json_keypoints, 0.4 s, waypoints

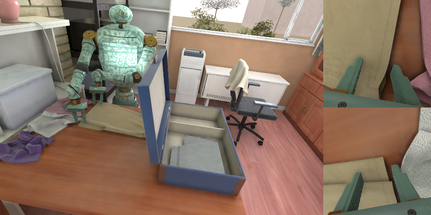R 653 -165 27, 17 11 -98, -19 -97 -15, 47. L 419 -127 29, 45 4 -89, -17 -98 -14, 46. Base. Camera 1538 280 709, -85 6 -52, 2 100 9
{"right": {"points": [632.9, -178.6, 144.9, 659.1, -132.5, 32.2, 646.4, -197.4, 22.5]}, "left": {"points": [364.8, -132.5, 135.5, 413.3, -159.4, 24.1, 424.6, -94.9, 33.0]}, "base": [0.0, 0.0, 0.000]}

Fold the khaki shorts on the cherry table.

{"right": {"points": [624.6, -177.4, 136.2, 650.8, -131.3, 23.5, 638.0, -196.1, 13.8]}, "left": {"points": [366.3, -131.2, 127.9, 414.7, -158.3, 16.5, 426.0, -93.7, 25.4]}, "base": [-0.1, 0.2, 0.000]}
